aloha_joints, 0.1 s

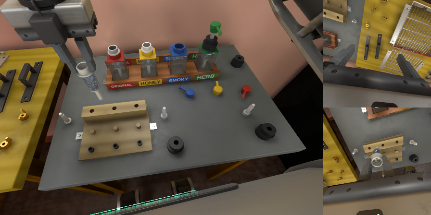R joints 108 -4 -90 79 108 -92 86, 386 101 1000, 0 0 -100, -6 -100 0, 26. L joints -24 127 36 89 123 -97 20, 412 373 1106, 0 0 -100, 0 100 0, 110. Torso joints 349. Base. Head -11 56. Camera 109 -14 1210, 55 -11 -83, -20 -98 0
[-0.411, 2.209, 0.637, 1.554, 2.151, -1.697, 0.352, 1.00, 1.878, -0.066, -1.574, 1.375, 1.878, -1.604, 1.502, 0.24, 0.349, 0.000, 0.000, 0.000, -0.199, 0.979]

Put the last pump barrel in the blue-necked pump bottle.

[-0.412, 2.207, 0.636, 1.557, 2.150, -1.694, 0.353, 1.00, 1.914, 0.088, -1.566, 1.478, 1.914, -1.636, 1.459, 0.19, 0.350, 0.000, 0.000, 0.000, -0.199, 0.979]
